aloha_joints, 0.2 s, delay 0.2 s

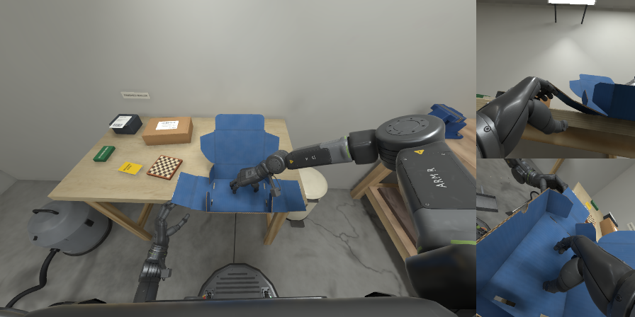R joints 89 28 -126 93 -67 19 134, 425 -40 878, 10 0 -100, 3 100 0, 75, tips 14 5 125, 23 95 126, 6 94 125, -10 41 64, -22 39 59. L joints -21 1 14 81 155 -61 -112, 346 221 867, 80 -59 -10, -40 -40 -82, 60, tips 15 -10 125, 21 -84 126, 4 -84 125, -12 -85 122, -27 -87 109. Torso joints 389. Base. Head -1 48. Camera 67 -1 1480, 67 -1 -74, -2 -100 0
[-0.363, 0.012, 0.241, 1.409, 2.700, -1.069, -1.955, 0.62, 0.015, -0.010, 0.125, 0.021, -0.084, 0.126, 0.004, -0.084, 0.125, -0.012, -0.085, 0.122, -0.027, -0.087, 0.109, 1.554, 0.484, -2.203, 1.631, -1.164, 0.329, 2.341, 0.78, 0.014, 0.005, 0.125, 0.023, 0.095, 0.126, 0.006, 0.094, 0.125, -0.010, 0.041, 0.064, -0.022, 0.039, 0.059, 0.389, 0.000, 0.000, 0.000, -0.018, 0.837]

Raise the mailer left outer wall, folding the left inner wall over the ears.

[-0.388, 0.260, 0.150, 1.658, 2.495, -0.908, -1.727, 0.63, 0.015, -0.009, 0.125, 0.021, -0.085, 0.126, 0.004, -0.085, 0.125, -0.013, -0.085, 0.122, -0.027, -0.087, 0.109, 1.532, 0.491, -2.198, 1.621, -1.162, 0.331, 2.320, 0.81, 0.015, 0.001, 0.125, 0.024, 0.094, 0.126, 0.006, 0.094, 0.125, -0.010, 0.041, 0.064, -0.021, 0.039, 0.059, 0.390, 0.000, 0.000, 0.000, -0.018, 0.837]
